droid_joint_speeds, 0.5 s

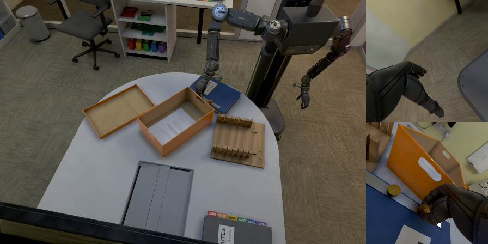R joints 68 120 -115 113 24 -30 92, 219 -610 815, 1 0 -100, 63 -78 1, 15, tips 10 24 104, 20 51 105, 4 52 105, -8 36 47, -18 36 43. L joints -26 42 -60 82 -69 -41 124, 106 245 502, 0 0 -100, -100 0 0, 81, tips 13 10 103, 18 -89 104, 3 -90 105, -11 -90 102, -24 -88 86. Torso joints 701. Base. Camera 1180 -836 1914, -57 7 -82, 10 100 1

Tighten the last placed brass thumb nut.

[0.05, -0.02, -0.01, 0.03, 0.03, -0.17, 0.10, 1.00, 0.000, 0.000, 0.000, 0.000, 0.000, 0.000, 0.000, 0.000, 0.000, 0.000, 0.000, 0.000, 0.000, 0.000, 0.000, 0.00, 0.00, 0.00, 0.00, 0.00, 0.00, 0.00, 0.00, 0.000, 0.000, 0.000, 0.000, 0.000, 0.000, 0.000, 0.000, 0.000, 0.000, 0.000, 0.000, 0.000, 0.000, 0.000, 0.000, 0.000, 0.000, 0.000]
